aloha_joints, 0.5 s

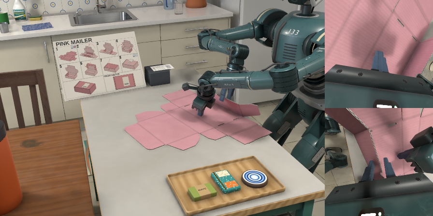R joints 80 17 -87 116 64 -93 -8, 387 12 868, 31 7 -95, 91 25 32, 28. L joints 87 25 -102 84 108 -55 0, 499 9 818, -3 -46 -89, -76 -56 32, 0. Torso joints 318. Base. Camera 1000 1309 1515, -22 -87 -43, -96 27 -4
[1.513, 0.442, -1.777, 1.458, 1.878, -0.962, 0.007, 0.00, 1.404, 0.302, -1.511, 2.033, 1.110, -1.620, -0.140, 0.25, 0.318, 0.000, 0.000, 0.000]

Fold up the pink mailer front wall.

[1.500, 0.437, -1.783, 1.455, 1.884, -0.968, 0.001, 0.00, 1.369, 0.285, -1.474, 1.979, 1.337, -1.689, -0.177, 0.16, 0.318, 0.000, 0.000, 0.000]
